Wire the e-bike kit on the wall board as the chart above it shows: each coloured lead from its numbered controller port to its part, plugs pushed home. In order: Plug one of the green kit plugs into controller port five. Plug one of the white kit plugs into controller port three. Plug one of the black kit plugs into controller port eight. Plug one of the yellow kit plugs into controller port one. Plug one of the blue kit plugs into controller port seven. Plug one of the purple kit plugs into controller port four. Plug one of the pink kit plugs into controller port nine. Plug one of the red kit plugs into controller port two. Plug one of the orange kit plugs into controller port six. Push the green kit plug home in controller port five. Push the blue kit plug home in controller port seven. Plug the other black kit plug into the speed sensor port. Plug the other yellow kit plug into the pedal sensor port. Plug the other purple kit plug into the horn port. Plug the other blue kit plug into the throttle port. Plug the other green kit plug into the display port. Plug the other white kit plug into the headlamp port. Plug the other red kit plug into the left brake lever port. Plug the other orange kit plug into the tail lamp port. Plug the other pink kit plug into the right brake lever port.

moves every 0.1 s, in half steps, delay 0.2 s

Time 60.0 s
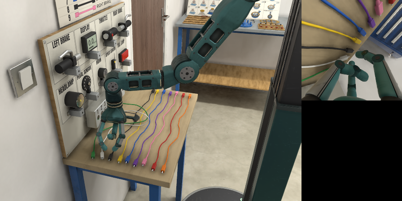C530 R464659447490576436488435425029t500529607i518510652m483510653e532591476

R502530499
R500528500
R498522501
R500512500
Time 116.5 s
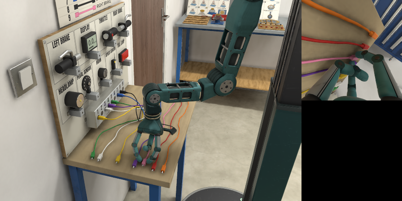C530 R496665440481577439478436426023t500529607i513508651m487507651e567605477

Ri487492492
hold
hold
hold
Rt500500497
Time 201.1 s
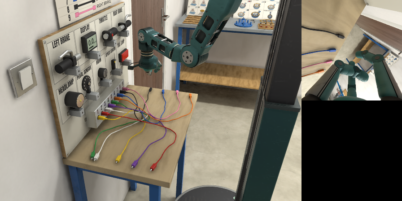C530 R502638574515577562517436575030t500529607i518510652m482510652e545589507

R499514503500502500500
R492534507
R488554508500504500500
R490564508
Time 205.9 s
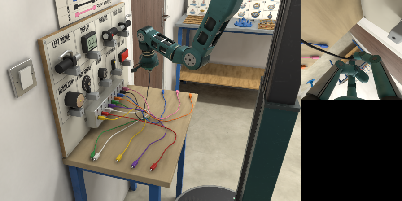C530 R499630573497569572481429568021t500528604i512507651m488507651e547591501

R492470471516464491500
R491476467514464491500
R489484461511464490500
R489490460509464489500
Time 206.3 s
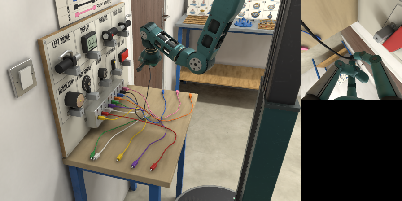C530 R497622567482563576460425552021t500528604i512507651m488507651e552593496

R485496454508464487500
R484500451508464485500
R480504447505464484500
R480508447505464484500
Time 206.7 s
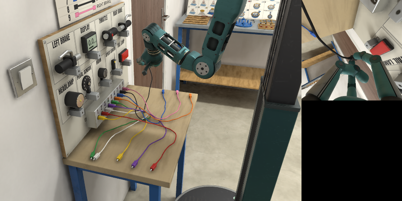C530 R494620559468560573442426535021t500528604i512507651m488507651e557595491

R479510450505464484500
R477510451505464484500
R472510454505464484500
R467512465505466484500
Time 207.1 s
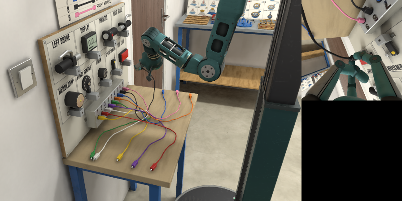C530 R490622548457562566427433515021t500528604i512507651m488507651e559595488

R461514484504470486500
R458512499503476491500
R459508509503484495500
R465504509501492497500
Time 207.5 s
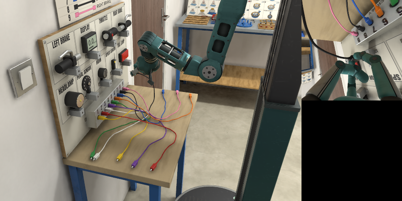C530 R482624542450565557419441495021t500528604i512507651m488507651e556595488

R479500507
hold
hold
R502500499
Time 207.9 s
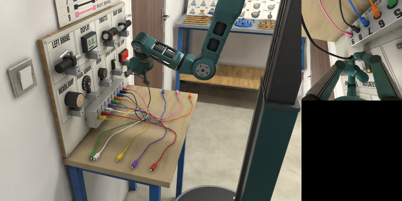C530 R476625543448565555418443490021t500528604i512507651m488507651e552594489

hold
hold
R496500501
R495500504
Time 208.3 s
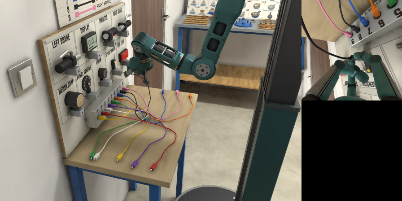C530 R476625543448565555419443491021t500528604i512507651m488507651e552594489

R493500504
R491500503
R487500504
R483500506
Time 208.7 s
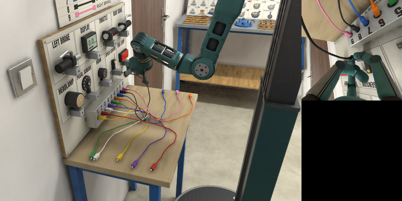C530 R475625544448565555419443491021t500528604i512507651m488507651e551594490

R479500507
R473500509
R470502510t500501502
R468502511
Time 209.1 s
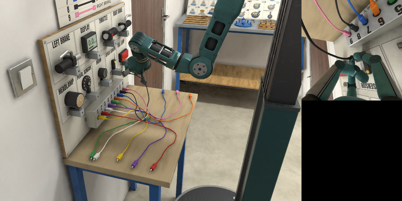C530 R473626544448565555418443491020t500528604i512507650m488507650e549593490

R470504512
R476502510t500500498
R485500507501498502500
R491500505t500499498
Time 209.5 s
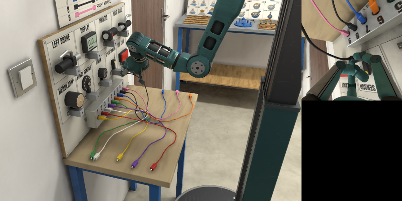C530 R472626545449566555418443491021t500529605i512507650m489507650e547592491

R493500504
hold
R491500503
hold
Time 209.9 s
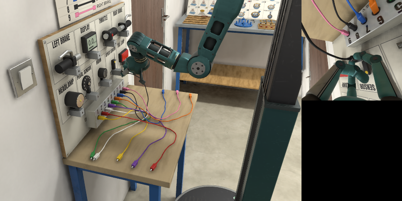C530 R472625545448565555418443490020t500528603i512507650m488507650e548593491

Rt500501502i506503499m494504499
Rt500501503
Ri506504499m494504499
Rt500500498i506504498m493504499
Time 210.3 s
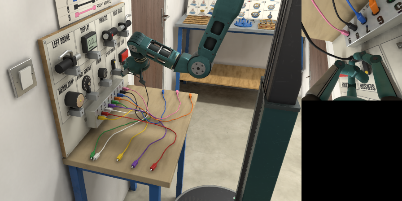C530 R471625545447565555419443490025t500529605i515509649m485508649e548593491

Ri506504502m494503502
Rt500499498i503502503m496502504
Rm500500503
Rm501499502
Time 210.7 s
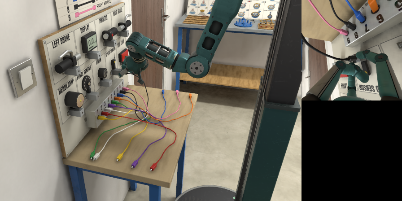C530 R471625545448565555419443490035t500529603i521512649m480512649e547593491

Rt500500501m501500502
Rm500500501
Rt500501502
Rt500501502
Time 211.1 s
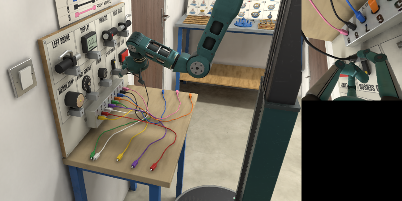C530 R471625545448565555419443490034t500529604i521512651m480512652e548593491

Rt500501502m499501499
hold
Rm498501498
R508490491m499500500
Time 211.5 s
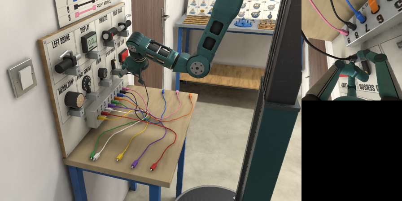C530 R471625545448565555419443490035t500530606i521512651m479512652e548593491

R518476477
R523472456497490499500m501499501
R521478436495478497500i499500501
R515492423493470498500
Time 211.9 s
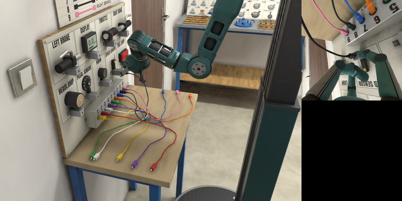C530 R473622541447565553419443489036t500530606i521512651m478512652e550593489

R506504418491466497500
R503514415488464496500
R501516413488464496500
R500518411488464496500
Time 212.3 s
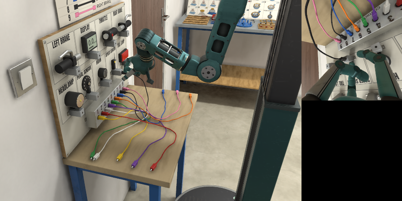C530 R475622524438570536422444474035t500530606i521512652m479512652e558595486

R500518411489464493500
R502520411489464493500
R502520411487464494500
R502522411487466492500
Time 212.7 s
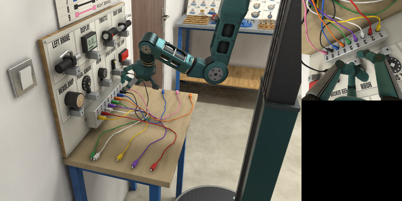C530 R475626505435574514428444459035t500530606i521512652m479512652e562596484

R501520413487466492500
R499522414488466489500
R499522414488464489500
R499524416488466489500
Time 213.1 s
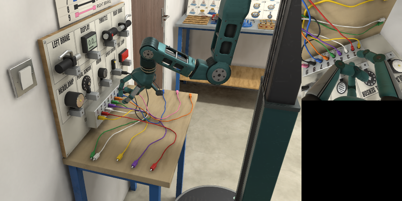C530 R475630486439579492436444447035t500530606i521512652m479512652e562596483

R499528420487466492500
R498532425487464492500
R497534427487464492500
R496538432487466494500
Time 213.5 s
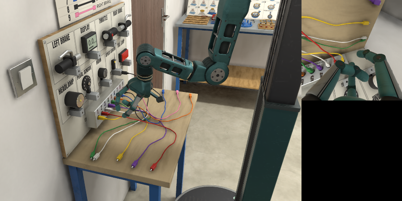C530 R475636468449581471447443437035t500530606i521512652m479512652e559595482

R496542436487466494500
R494546443487464494500
R494550449487464494500
R494550462489468493500
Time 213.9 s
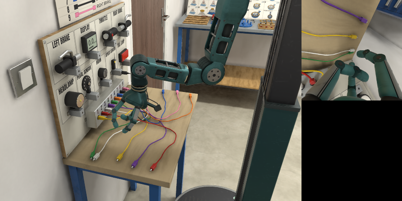C530 R475645454462580453460440431035t500530606i521512652m479512652e554594480

R495546472492474494500
R495536485494482496500
R495528491495488497500
R497518497497492499500
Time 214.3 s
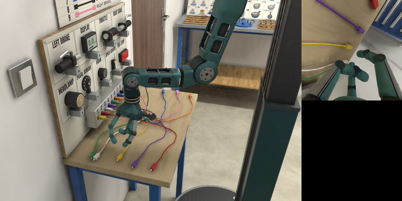C530 R474654448476577442471437428035t500530606i521512652m479512652e548593479

hold
hold
hold
R502502499
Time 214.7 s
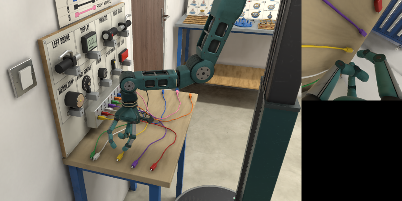C530 R473656447478577440474436428035t500530606i521512652m479512652e546592479

R501512496500506500500
R499522492500510500500
R500530494500508500500
R501532497
R500528500
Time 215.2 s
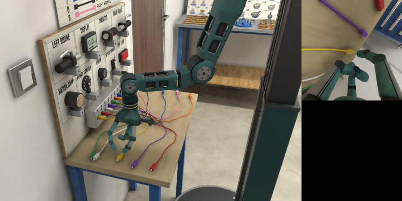C530 R473660446476577441471436429035t500530606i521512652m479512652e546592479

R500520500
R500512500
R500506500
hold
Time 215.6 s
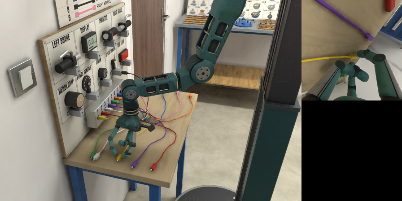C530 R473665446475577441470436429035t500530606i521512652m479512652e545592479

hold
R500500500
hold
Ri493496501m506496501
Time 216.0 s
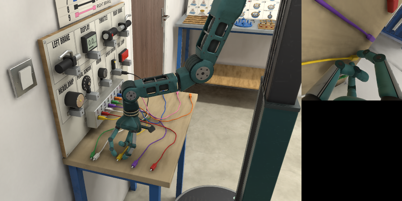C530 R473665446475577441470436429035t500530606i521512652m479512652e545592479

Ri486492493m514492493
Ri486492493m514492493
Ri486492492m514492492
Ri487492492m513492492
hold
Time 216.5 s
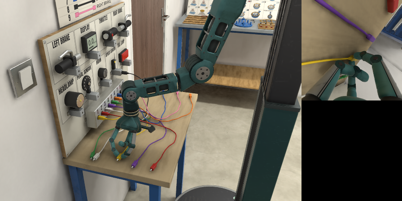C530 R473665446475577441470436429023t500530606i512507650m487507649e545592479

hold
Rt500499499
Rt500499497
hold
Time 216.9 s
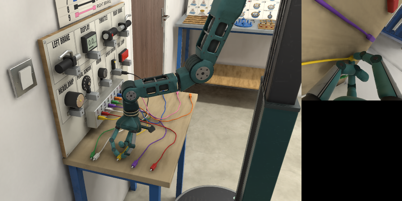C530 R473665446475577441470436429021t500529604i512507650m488507649e545592479

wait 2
R501478502
R500454506500502500500
R497430509499508503500
R491416511498516501500
